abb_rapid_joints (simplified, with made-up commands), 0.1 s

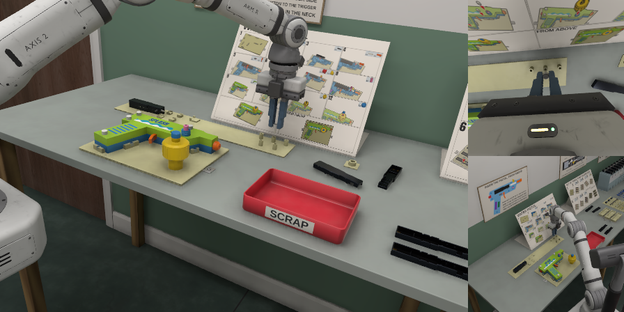R joints 24 50 61 0 69 -31, 691 -278 52, 0 0 -100, 13 -99 0, 12. Torso joints 384. Base. Camera -129 -692 397, 75 49 -44, 57 -82 8
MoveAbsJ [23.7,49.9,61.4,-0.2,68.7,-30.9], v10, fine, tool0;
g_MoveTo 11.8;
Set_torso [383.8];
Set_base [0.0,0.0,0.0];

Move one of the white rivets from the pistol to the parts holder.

MoveAbsJ [23.6,50.3,61.6,-0.2,68.0,-30.8], v20, fine, tool0;
g_MoveTo 0.0;
Set_base [0.1,0.0,0.0];
